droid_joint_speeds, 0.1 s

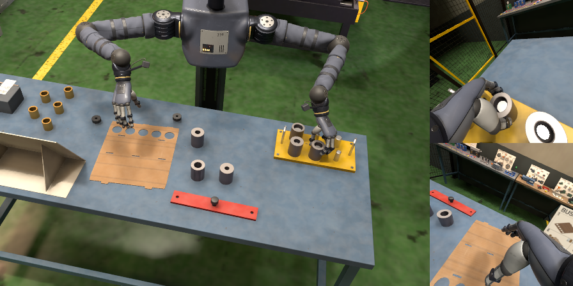R joints 86 77 -75 118 73 -65 59, 523 -306 195, 5 29 -96, 98 -18 0, 96, tips 15 -12 123, 21 106 124, 4 106 125, -13 107 122, -28 104 102. L joints 70 80 -81 107 50 -59 86, 546 440 70, 17 -21 -96, -75 -66 1, 48, tips 15 -14 124, 24 -76 126, 5 -78 126, -10 -43 56, -22 -42 51. Torso joints 685. Base. Camera 1790 -56 1371, -69 4 -72, 0 100 5

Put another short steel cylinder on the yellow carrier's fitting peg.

[0.00, -0.01, 0.00, -0.01, 0.00, 0.00, 0.00, 0.00, 0.000, 0.000, 0.000, 0.000, 0.000, 0.000, 0.000, 0.000, 0.000, 0.000, 0.000, 0.000, 0.000, 0.000, 0.000, 0.00, -0.01, 0.00, -0.01, 0.00, 0.00, 0.00, 0.64, -0.020, 0.171, 0.040, 0.010, -0.090, 0.020, 0.000, -0.095, 0.025, 0.000, 0.000, 0.000, 0.000, 0.000, 0.000, 0.000, 0.000, 0.000, 0.00]
